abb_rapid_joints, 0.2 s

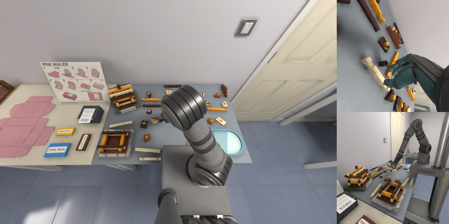R joints -55 30 -21 133 93 -27 -61, 400 97 59, -4 -34 -94, 100 -10 0, 22, tips 13 22 105, 18 56 106, 4 57 105. Torso joints 587. Base. Head 0 58. Camera 8 160 744, 53 0 -85, 0 -100 0
MoveAbsJ [-54.6,30.1,-21.4,132.6,92.9,-27.0,-61.3], vmax, fine, tool0;
g_MoveTo 22.2;
Set_thumb [12.8,21.7,104.9];
Set_index [18.0,56.2,105.7];
Set_middle [3.8,56.8,105.4];
Set_torso [587.0];
Set_base [0.0,0.0,0.0];
Set_head [0.0,58.1];

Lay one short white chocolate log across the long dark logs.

MoveAbsJ [-54.8,31.3,-21.5,132.5,91.3,-26.7,-58.8], vmax, fine, tool0;
g_MoveTo 22.5;
Set_thumb [13.0,22.3,104.9];
Set_index [18.1,56.1,105.8];
Set_middle [3.8,56.8,105.3];
Set_base [0.1,0.0,0.0];
